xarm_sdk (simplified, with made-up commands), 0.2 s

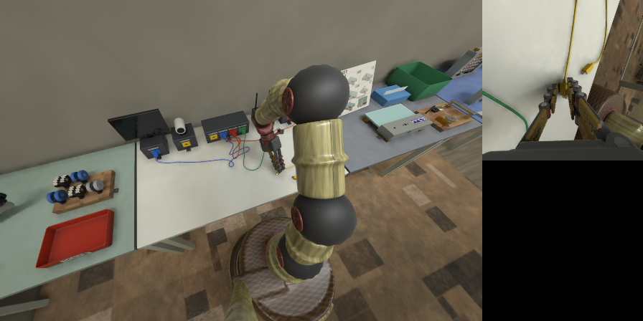R 416 -108 29, -49 -28 -83, -72 -41 56, 20. Base. Camera 45 176 749, 53 -12 -84, -22 -98 0
arm.set_servo_cartesian([416.0, -108.4, 29.4, 145.9, -0.1, -60.2])
arm.set_gripper_position(131)
base.move(0.0, 0.0, 0.0)

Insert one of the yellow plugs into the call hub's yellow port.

arm.set_servo_cartesian([408.3, -112.9, 26.0, 148.3, 0.0, -60.2])
arm.set_gripper_position(128)
base.move(0.1, 0.0, 0.0)
